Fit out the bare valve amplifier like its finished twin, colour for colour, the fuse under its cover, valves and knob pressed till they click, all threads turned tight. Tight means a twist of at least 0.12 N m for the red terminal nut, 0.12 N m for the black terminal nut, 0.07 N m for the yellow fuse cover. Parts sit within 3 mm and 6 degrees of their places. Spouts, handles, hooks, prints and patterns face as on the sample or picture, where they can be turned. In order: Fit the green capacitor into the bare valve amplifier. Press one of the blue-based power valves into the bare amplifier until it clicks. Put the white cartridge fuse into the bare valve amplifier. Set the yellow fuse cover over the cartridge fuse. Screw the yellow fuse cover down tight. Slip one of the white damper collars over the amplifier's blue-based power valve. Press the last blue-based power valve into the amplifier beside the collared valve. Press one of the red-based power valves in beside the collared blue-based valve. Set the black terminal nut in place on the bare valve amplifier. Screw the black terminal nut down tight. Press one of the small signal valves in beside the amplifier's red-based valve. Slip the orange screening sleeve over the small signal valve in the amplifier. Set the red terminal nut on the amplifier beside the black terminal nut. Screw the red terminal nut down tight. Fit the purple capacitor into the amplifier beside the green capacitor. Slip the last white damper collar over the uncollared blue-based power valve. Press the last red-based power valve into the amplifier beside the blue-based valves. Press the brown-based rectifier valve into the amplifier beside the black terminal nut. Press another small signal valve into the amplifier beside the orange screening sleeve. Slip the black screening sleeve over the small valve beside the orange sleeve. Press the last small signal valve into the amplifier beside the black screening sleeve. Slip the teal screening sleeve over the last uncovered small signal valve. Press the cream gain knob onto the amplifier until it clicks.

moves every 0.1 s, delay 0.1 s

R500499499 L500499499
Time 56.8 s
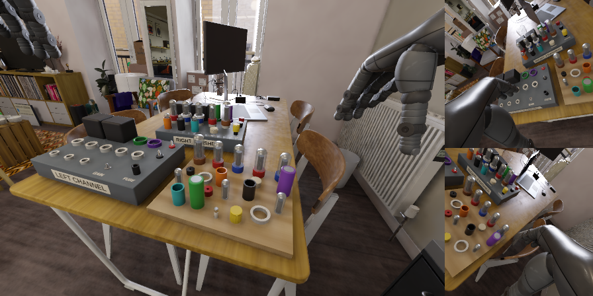C528 R547523308500600500498500600096t515488623i521606624m504606625r487607622l472604602e604520251 L435502307500600500502500400096t515512623i521394624m504394625r487393622l472396602e390506246 E497502

R500497498 L500497498
R500493497e499497501 L500493497e501498503
R500487497501500500500e498493501 L500488496501500500500e502496504
R500483497e498488499 L500483496e502491503
R500482497e498485498 L500482496e503487502
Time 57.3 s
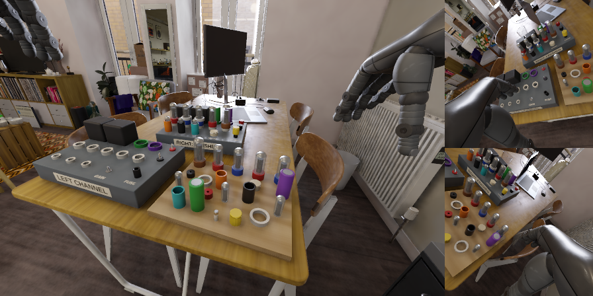C527 R547524309500600500498500600096t515488623i521606624m504606625r487607622l472604602e603521252 L435502308500600500502500400096t515512623i521394624m504394625r487393622l472396602e390508248 E497502

R499478497501500500500e498479496 L500477497501500500500e503482500
R500475498e497476495 L500475498e504479499
R500471498e496474494 L500472498e506476498
R500471499e495473495 L500471499e508476498
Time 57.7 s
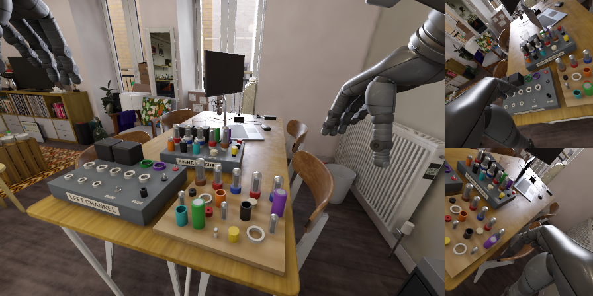C523 R547528317500600501498499600096t515488623i521606624m504606625r487607622l472604602e602526259 L435507315500600501503501400096t515512623i521394624m504394625r487393622l472396602e391514257 E497502

R500474500e496475494 L500474499e506477498
R500475500e497474493 L500475499e505477496
R499476499e497475493 L500477499e504478496
R500477498e497476494 L500477499e504478496
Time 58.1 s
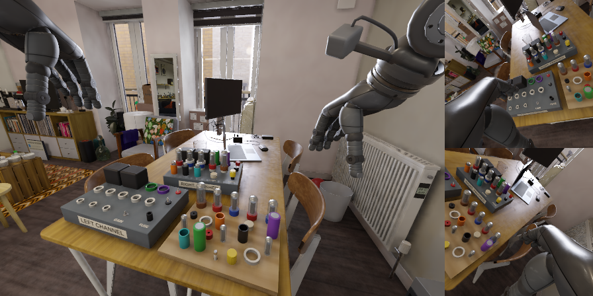C519 R546532327500600501497499600096t515488623i521606624m504606625r487607622l472604602e601530267 L435511325500600501503501400096t515512623i521394624m504394625r487393622l472396602e393519265 E497502

R500477499e498475493 L500477500e504477495
R500476499e498475493 L500476500e505477495
R500476500e496475494 L500476499e506478496
R500479500e497478495 L500479499e505480496
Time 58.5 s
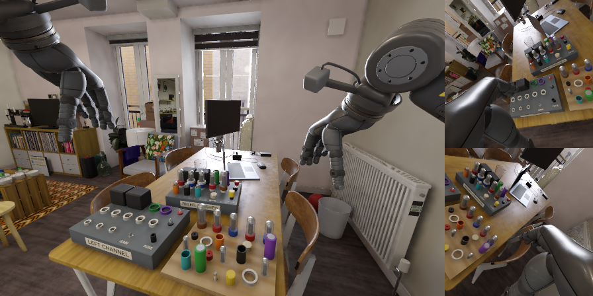C515 R546537337500600501497499600096t515488623i521606624m504606625r487607622l472604602e599534274 L434515335500600501503501400096t515512623i521394624m504394625r487393622l472396602e395523272 E497502

R500481500e497480495 L499481499e504481497
R499480499e497479495 L499479500e504481497
R499477499e497477495 L500477499e505478497
R500477499e497476494 L500478499e505478496
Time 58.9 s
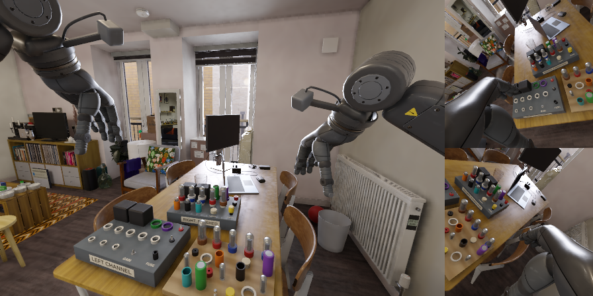C512 R546540345500600501497499600096t515488623i521606624m504606625r487607622l472604602e598536279 L434518342500600501503501400096t515512623i521394624m504394625r487393622l472396602e397526278 E497502

R500480499e497479495 L500481499e504481497
R500481499e497480496 L500481500e505482498
R499479500e497479497 L500479500e505480498
R500477500e497477496 L499477500e506478497
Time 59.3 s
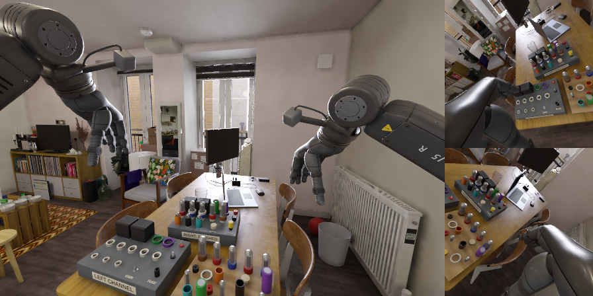C509 R546542351500600501497499600096t515488623i521606624m504606625r487607622l472604602e596538284 L434521349500600501503501400096t515512623i521394624m504394625r487393622l472396602e398529283 E497502

R500478499500500500500e496478497 L500478499e506479498
R500480499e497480497 L500480499e506481499
R500480500e497480497 L500480500500500500500e505481499
R500479500e497478497 L500479500e505480498
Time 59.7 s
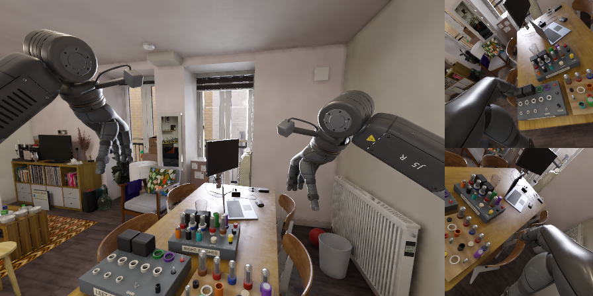C506 R545544357500600501497499600096t515488623i521606624m504606625r487607622l472604602e595539288 L434523355500600501503501400096t515512623i521394624m504394625r487393622l472396602e400530288 E497502

R500479499500500500500e497479497 L500480499e505480499
R499481499e497481498 L499481499500500500500e504482499
R499481499e497480498 L499481499e504482500
R500480500e498480498 L499480500e505481500
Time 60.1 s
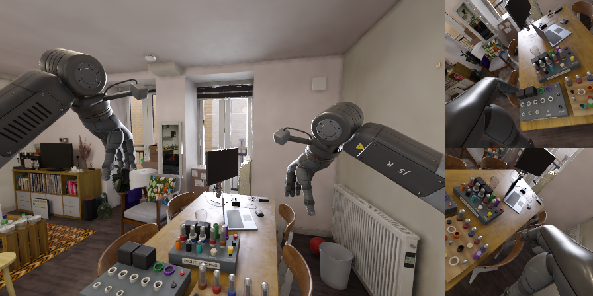C505 R545546362500600501497499600096t515488623i521606624m504606625r487607622l472604602e594540291 L433524360500600501503501400096t515512623i521394624m504394625r487393622l472396602e401532291 E497502

R500480500e498480498 L500480500e505481500
R500479499e497480499 L500480499500500500500e505481500
R500480499500500500500e498481499 L500481499e504482500
R500481499e498481499 L500481499e504483501
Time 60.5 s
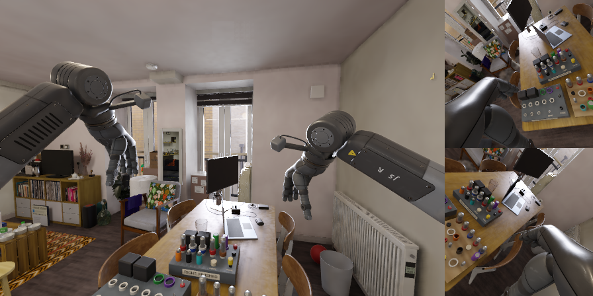C503 R545547366500600501497499600096t515488623i521606624m504606625r487607622l472604602e593540294 L433525364500600500503500400096t515512623i521394624m504394625r487393622l472396602e403533294 E497502

R500481499e498481500 L500481499e504483501
R500481499e498482500 L500481499500500500500e504483502
R499482499e499482500 L499483499e503485502
R499484499500500500500e500483500 L500484499e502486503
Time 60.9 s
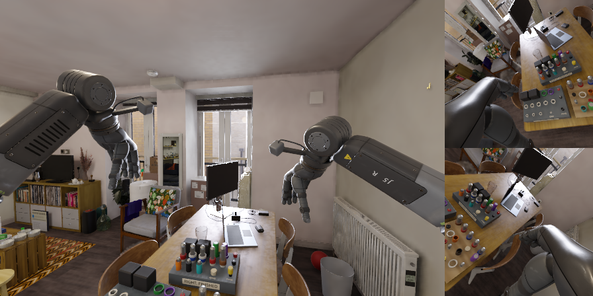C502 R545548368500600500497500600096t515488623i521606624m504606625r487607622l472604602e592541296 L433527366500600500503500400096t515512623i521394624m504394625r487393622l472396602e404535297 E497502

R499488499e500486501 L500488499e501490504
R500492499e500492501 L500492499e502495504
Le503499504
hold
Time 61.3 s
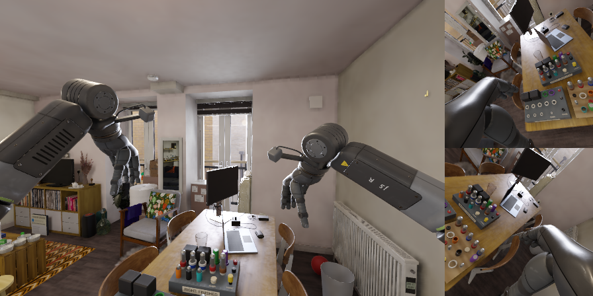C502 R545550370500600500497500600096t515488623i521606624m504606625r487607622l472604602e592543297 L433529368500600500503500400096t515512623i521394624m504394625r487393622l472396602e405538299 E497502

R500498498500500500500 L500498498500500500500
hold
hold
hold
B501501497
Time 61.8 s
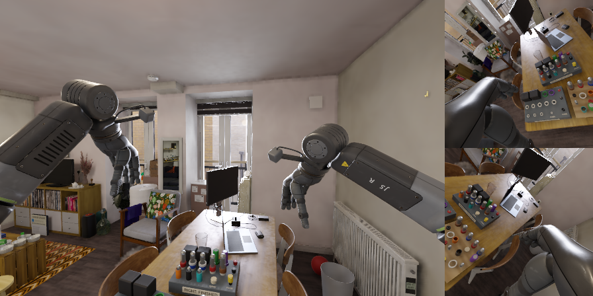C502 R545551370500600500497500600096t515488623i521606624m504606625r487607622l472604602e592543297 L433529368500600500503500400096t515512623i521394624m504394625r487393622l472396602e405539300 E497502

B504503489
B509507476
B515511463
B519514452
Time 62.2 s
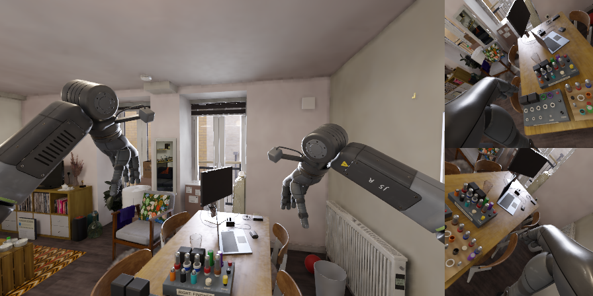C502 R545550370500600500497500600096t515488623i521606624m504606625r487607622l472604602e591543299 L433529368500600500503500400096t515512623i521394624m504394625r487393622l472396602e404539299 E497502

L497500502 B523516443
B526518434
B529520427
B531521423
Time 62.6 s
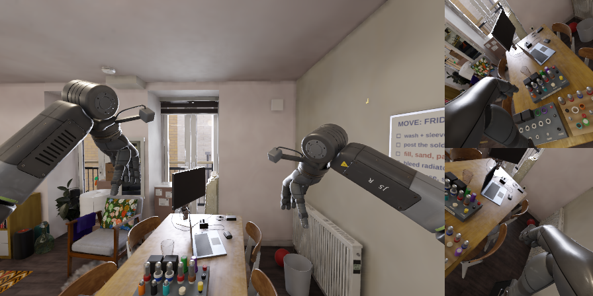C502 R545551370500600500497500600096t515488623i521606624m504606625r487607622l472604602e592543298 L433529368500600500503500400096t515512623i521394624m504394625r487393622l472396602e405539296 E497502

B532521421
B532521421
B530520425
R501498498 B529519428
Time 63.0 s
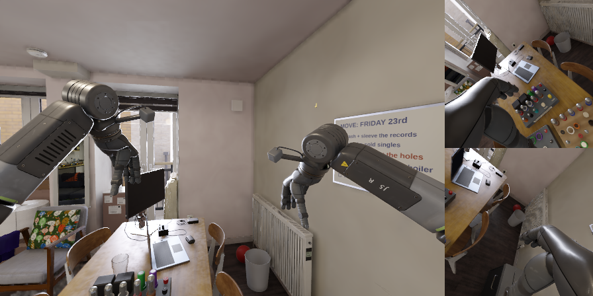C502 R545551370500600500497500600096t515488623i521606624m504606625r487607622l472604602e592543298 L433529368500600500503500400096t515512623i521394624m504394625r487393622l472396602e405539295 E497502

B525517436
B522516444
B518513454
B514510464
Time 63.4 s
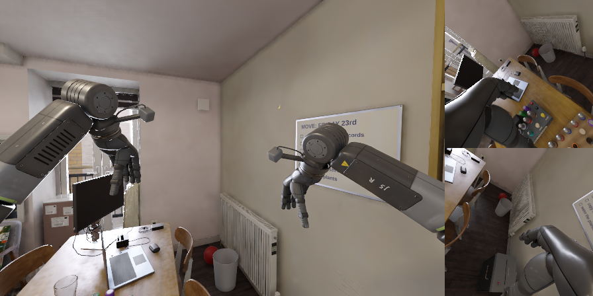C502 R545551370500600500497500600096t515488623i521606624m504606625r487607622l472604602e592543297 L433529367500600500503500400096t515512623i521394624m504394625r487393622l472396602e405539296 E497502

B508506477
B504503489
hold
hold
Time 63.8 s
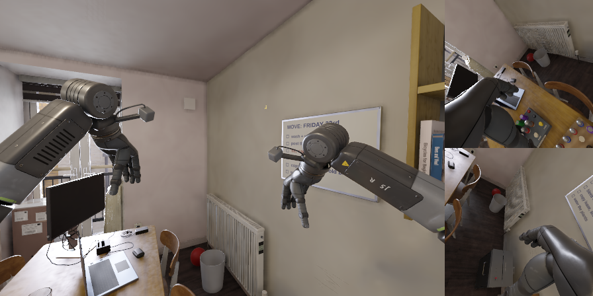C502 R545550369500600500497500600096t515488623i521606624m504606625r487607622l472604602e593543296 L433529367500600500503500400096t515512623i521394624m504394625r487393622l472396602e405539299 E497502

hold
hold
hold
hold
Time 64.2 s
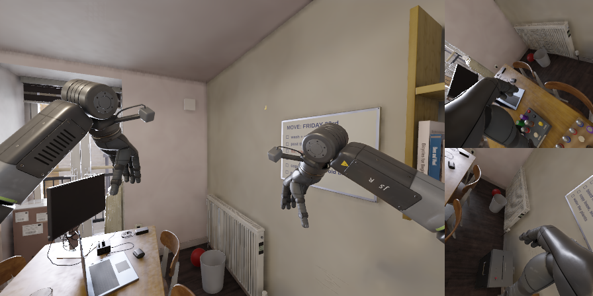C502 R545550370500600500497500600096t515488623i521606624m504606625r487607622l472604602e592543297 L433529368500600500503500400096t515512623i521394624m504394625r487393622l472396602e405539300 E497502

hold
hold
E501501
E514512
